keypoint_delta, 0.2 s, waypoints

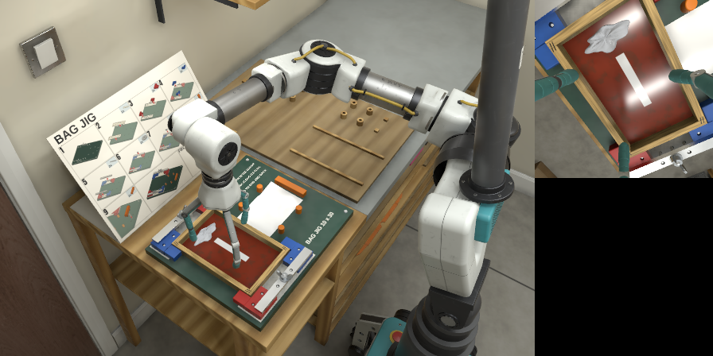R -104 922 666, -1 100 0, 99 1 -11, 124, tips 0 -69 200, 59 34 200, -59 34 200. Base. Camera 1004, -1 73 68, 100 1 0

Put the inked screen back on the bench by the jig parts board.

R499513499498500503506499498t500500500i499500500m500500500 B500500500
